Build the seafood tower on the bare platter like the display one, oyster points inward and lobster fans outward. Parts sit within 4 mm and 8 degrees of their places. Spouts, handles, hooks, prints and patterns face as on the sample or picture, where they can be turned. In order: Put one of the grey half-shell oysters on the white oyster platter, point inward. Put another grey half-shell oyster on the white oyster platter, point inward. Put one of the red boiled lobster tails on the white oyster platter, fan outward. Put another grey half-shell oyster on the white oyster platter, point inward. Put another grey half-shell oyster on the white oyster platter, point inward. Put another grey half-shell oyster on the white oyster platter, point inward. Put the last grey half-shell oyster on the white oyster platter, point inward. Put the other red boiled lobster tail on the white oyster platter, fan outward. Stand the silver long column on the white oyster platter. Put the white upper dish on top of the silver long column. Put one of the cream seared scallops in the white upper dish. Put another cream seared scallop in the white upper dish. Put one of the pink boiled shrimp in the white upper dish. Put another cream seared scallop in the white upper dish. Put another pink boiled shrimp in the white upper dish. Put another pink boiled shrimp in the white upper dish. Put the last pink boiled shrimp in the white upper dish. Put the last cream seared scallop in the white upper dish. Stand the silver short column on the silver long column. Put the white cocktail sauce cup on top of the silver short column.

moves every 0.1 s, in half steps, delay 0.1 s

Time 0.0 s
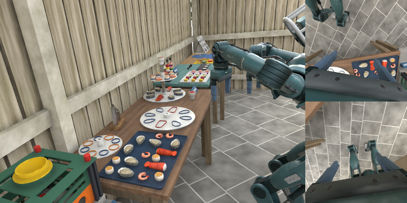C520 R630610553500600500571500570110e670566616 L569594499500600500429500429110e592552429

hold
L498500499
L493502502501500503500
L484504505504498506500
L471506505506496508500e501502498
L458506507508494513500e503500497
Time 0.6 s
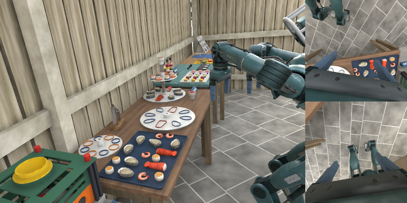C520 R630610553500600500571500570110e670566616 L567595500497600502430500429110e592553428

L447506508509492518500e503500497
L435508506510492520500e501504496
L421508503513494525500e502508494
L409504501513494532500e503508492
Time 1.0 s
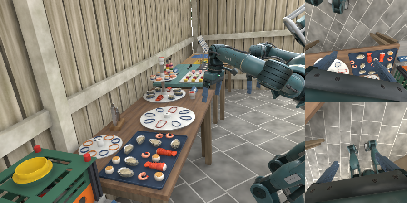C520 R630610553500600500571500570110e670566616 L556596501485599508434496425110e592553428

L401500499513494536500e504506493
L393496492513496538500e505508491
L385490485511498544500e503514491
L381484477508500547500e501516490
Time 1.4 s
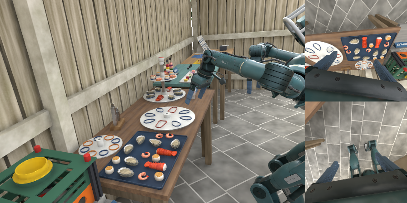C520 R630610553500600500571500570110e670566616 L531596500457589517440485422110e593556426

L379478472506502551500e502520488
L380470468503506556500
L386464464500512557500
L394458465495516559500e501534485
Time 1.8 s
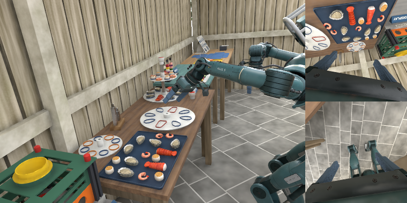C520 R630610553500600500571500570110e670566616 L504591493427565521447465423110e593561423

L403456470490518562500e496542488
L417458478486522561500e492544493
L432462490478528560500e491546495
L448470506472532560500e485550501
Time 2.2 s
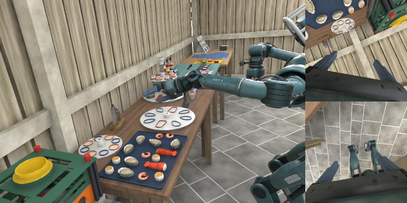C520 R630610553500600500571500570110e670566616 L484582487409530530458436436110e592570422

L463482523466534558500e484548505
L478498541461538554500e479542512
L494514555456542551500
L509530568448546548500
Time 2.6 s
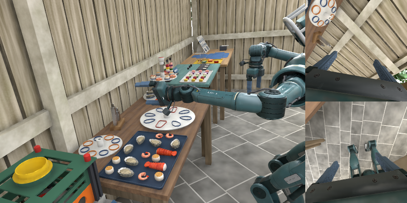C520 R630610553500600500571500570110e670566616 L478579491413505548475411463110e588578423

L521546577444550547500
L530566575442552542500
L538580570439552537500
L544592559435552531500e473518529
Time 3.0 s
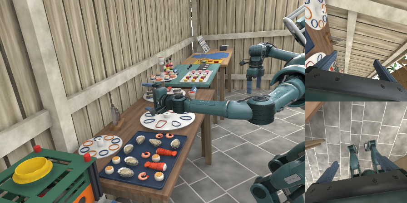C520 R630610553500600500571500570110e670566616 L482590507436505576503400509110e583584429

Re501498498 L545598542434554528500e474500534
L543602523433552524500e474492534
Re501498498 L545610504423556523500e473488537
L536600480427550516500e478488533
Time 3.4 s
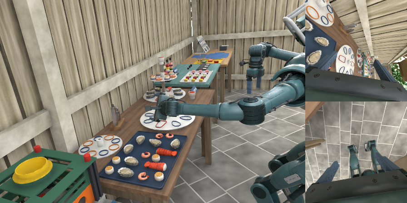C520 R630610553500600500571500570110e670566616 L492614517469541586539423551110e576585437

Re501498498 L527584458434542509500e481486532
L519570443437536506500e484482530
L512552432439532505500e487480527
L508538425441526501500
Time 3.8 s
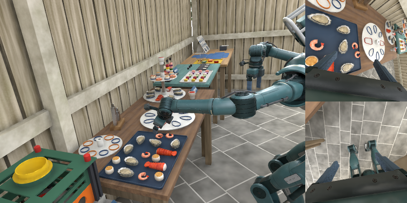C520 R630610553500600500571500570110e670565616 L497631507488578562562457566110e572581444

L503522421446520499500
L501510420450516498500
L502502425456514498500e492478516
L501492433463510496500
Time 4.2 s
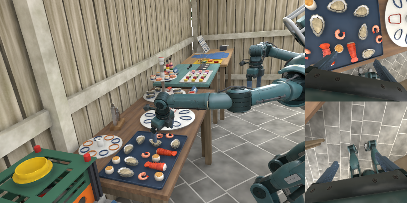C520 R630610553500600500571500570110e670565616 L498635489496596527572484567110e571577447

L501488441467506497500
L499488451473504497500
L499488464480502497500
L502492475486502497500
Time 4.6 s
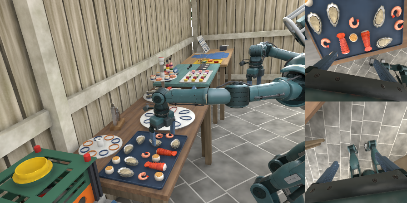C520 R630610553500600500571500570110e670565616 L499633478499600507575496566110e570575449

L501496485
L499498496498500499500
hold
hold
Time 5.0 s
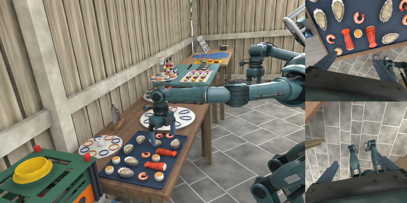C520 R630610553500600500571500570110e670565616 L499631474500600500575500566110e570575450

hold
B503500502
B511499506
L499502502 B520498512
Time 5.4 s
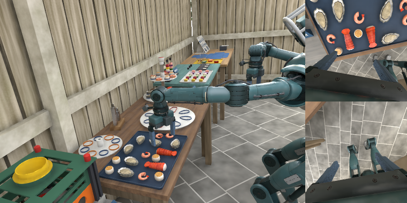C520 R629610554500600500571500571110e668565617 L498631474500600500575500566110e569575450

B530498517
B539498522
B546498527
B552497530
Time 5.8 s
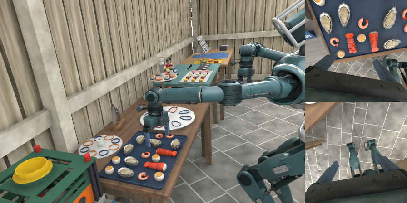C520 R615610562500600500566500575110e650565628 L490631474500600500570500571110e562575455

B558497533
B562497536
B565497538
B566497539
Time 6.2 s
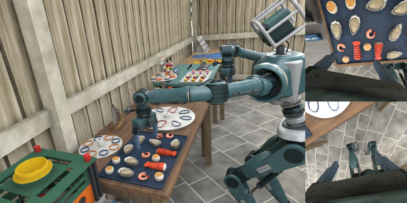C520 R591610574500600500557500582110e619565643 L476631472500600500562500578110e551575461

B567497539
B565497538
B562497536
B558497534
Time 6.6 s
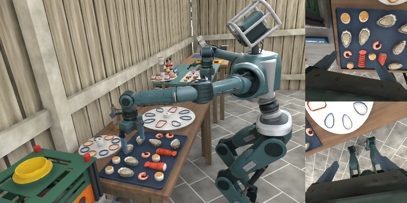C520 R564610583500600500547500588110e584565655 L462631468500600500552500585110e538575466

B553498530
B546498527
B539498523
B531498518
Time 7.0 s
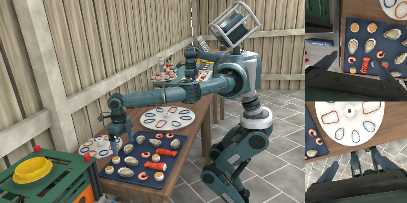C520 R544610587500600500539500592110e557565660 L452632464500600500545500589110e528575469

B521498512
B512499507
hold
hold
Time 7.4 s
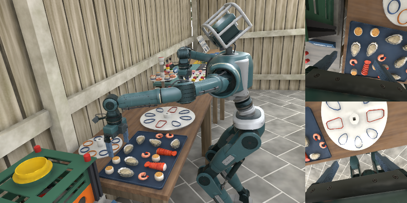C520 R538610588500600500537500593110e549565662 L450632463500600500542500591110e524575469

hold
hold
hold
R506508519500504500468 L500522500500500500460
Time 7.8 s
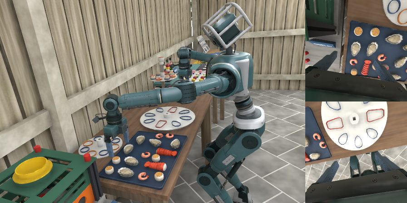C520 R538610588500600500537500593110e550565662 L450632463500600500543500591110e525575469

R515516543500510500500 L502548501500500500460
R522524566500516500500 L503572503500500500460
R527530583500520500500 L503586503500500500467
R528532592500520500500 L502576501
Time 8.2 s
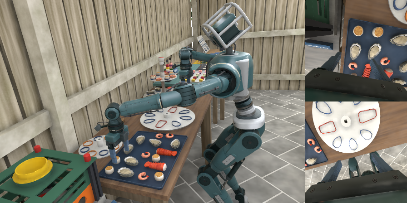C520 R542615602499600500547500588081e556569675 L450646463501600500543500590078e524579469

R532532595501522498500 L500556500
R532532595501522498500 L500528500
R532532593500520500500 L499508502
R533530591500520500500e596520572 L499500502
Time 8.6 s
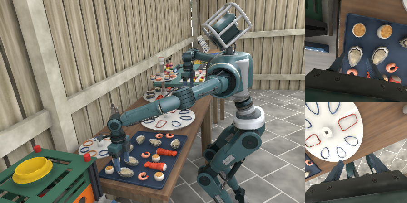C520 R549622623499600500561501579078e573576694 L450654464500600500543500590063e523581470

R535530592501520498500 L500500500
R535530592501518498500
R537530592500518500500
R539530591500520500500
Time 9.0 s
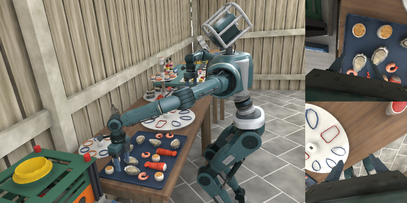C520 R556628641500600500571500571078e591580705 L450654463500600500543500590063e523581470

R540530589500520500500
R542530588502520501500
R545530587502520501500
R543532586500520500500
